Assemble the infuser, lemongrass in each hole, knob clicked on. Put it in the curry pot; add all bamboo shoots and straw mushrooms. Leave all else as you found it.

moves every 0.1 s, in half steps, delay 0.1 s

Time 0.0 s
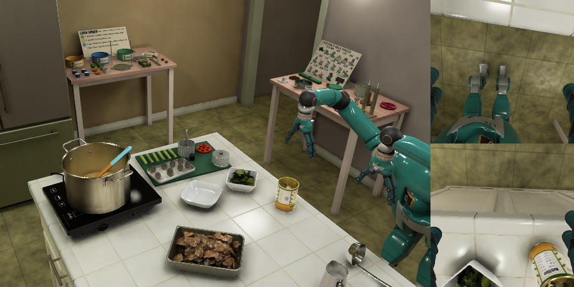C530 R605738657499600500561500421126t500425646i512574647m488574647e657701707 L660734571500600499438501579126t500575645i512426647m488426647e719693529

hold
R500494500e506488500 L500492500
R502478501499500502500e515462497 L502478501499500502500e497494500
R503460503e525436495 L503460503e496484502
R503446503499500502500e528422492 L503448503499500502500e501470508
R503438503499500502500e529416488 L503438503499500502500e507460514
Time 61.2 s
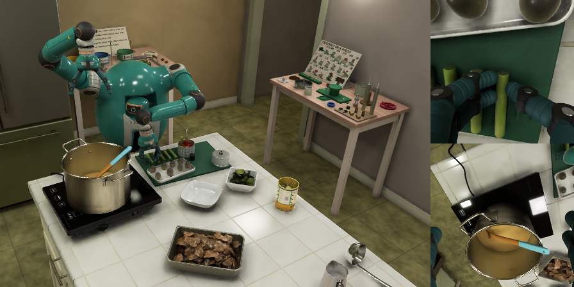C530 R382676645503599488596500527126t500425646i512574647m488574647e330659688 L438776676514599507412515454006t500512644i512488646m488488646e487716721

L500496500
L502488501
L503474503496502502500
L507464504490506502500
L513458509482512503500
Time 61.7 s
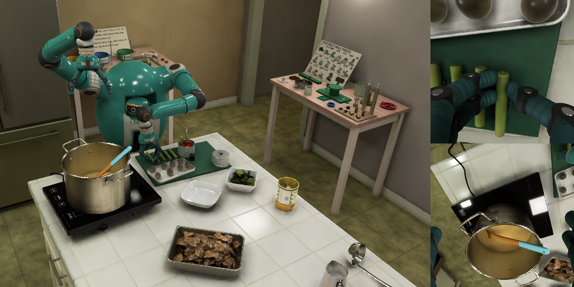C530 R382676644503599488596500527126t500425646i512574647m488574647e330659688 L439773676513599505412514455006t500512644i512488646m488488646e488715721

L520454514476516503500
L523454517472518505500
L523456517469518505500
L524456518469518505500
L524456518469520505500
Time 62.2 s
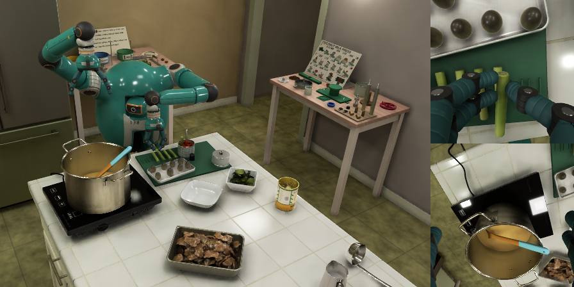C530 R383676645503599488596500527126t500425646i512574647m488574647e330659688 L444759680508597477405500468006t500512644i512488646m488488646e503708729

L523456517469520505500
L523456517469520505500
L524456515469520505500
L524456515469518505500
L524458515471518507500
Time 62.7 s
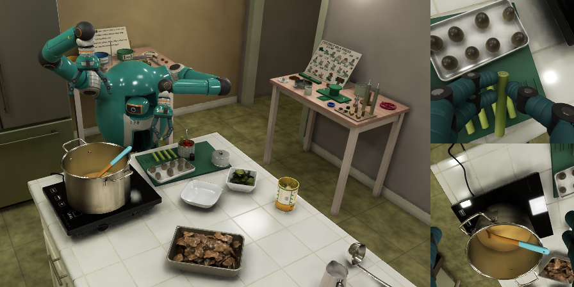C530 R382676644503599488596500527126t500425646i512574647m488574647e330659688 L450746684496586449401488489006t500512644i512488646m488488646e519705742

L524460515469520505500
L525464516469520505500
L527470518469520505500
L527480518468520507500
L528486516468520507500
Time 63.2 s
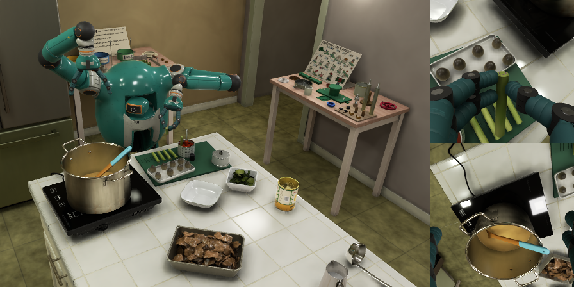C530 R382676644503599488596500527126t500425646i512574647m488574647e330659688 L457736688480566428402483512006t500512644i512488646m488488646e533708762

L530490517469520505500
L528490516469520505500
L528490516468520507500
L528490516468520507500
L528490516468520507500e503492586
